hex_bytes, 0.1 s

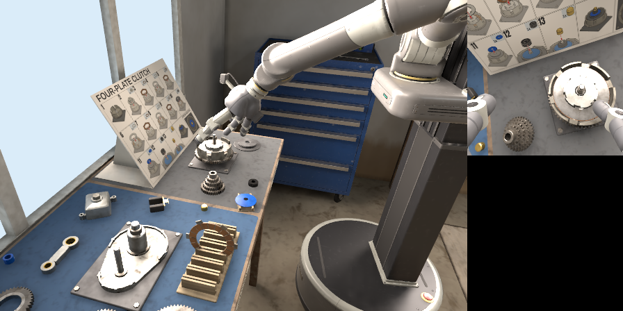R -37 438 872, -58 80 13, 50 24 83, 125, tips 0 -75 176, 30 124 157, 0 73 178, -30 123 159. Camera 570, 2 51 86, 100 -4 0

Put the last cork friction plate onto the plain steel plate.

7A977E7D27F27768AB2CA800800800800800800800800800800800800
